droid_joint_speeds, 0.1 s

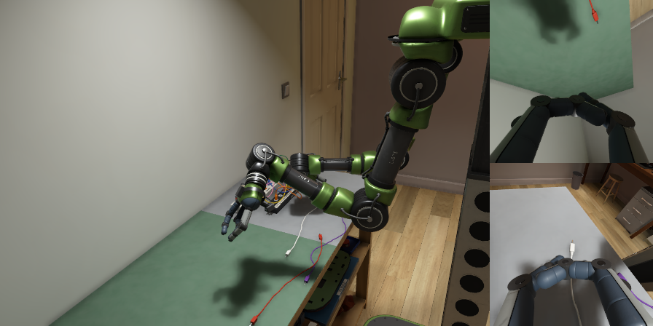R joints -25 12 78 -49 -97 -159, 460 -194 874, -46 -61 -64, -88 39 27, 0, tips 0 -18 146, 12 -22 97, -12 19 147. L joints 15 8 113 -66 -106 -73, 480 495 1039, 28 57 -77, -75 63 19, 0, tips 0 18 145, 12 21 97, -12 -20 147. Torso joints 685. Base. Camera -52 1223 1624, 50 -78 -39, -85 -52 -7

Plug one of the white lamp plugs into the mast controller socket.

[-0.01, 0.17, -0.50, -0.06, -0.01, -0.01, 1.00, 0.000, 0.000, 0.000, 0.000, 0.000, 0.000, 0.000, 0.000, 0.000, 0.00, 0.00, 0.01, 0.00, 0.00, 0.00, 1.00, 0.000, 0.000, 0.000, 0.000, 0.000, 0.000, 0.000, 0.000, 0.000, 0.000, 0.000, 0.000, 0.00]
